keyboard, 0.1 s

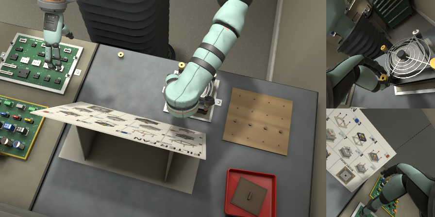R -263 689 459, 0 100 0, -25 0 -97, 81, tips 13 -10 103, 18 89 104, 3 90 105. L 29 836 405, -2 100 0, 24 1 -97, 13, tips 13 -26 105, 20 -52 105, 6 -52 105. Base. Camera 933, 0 92 39, 100 0 0

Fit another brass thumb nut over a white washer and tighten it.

L> r1 e13 x13
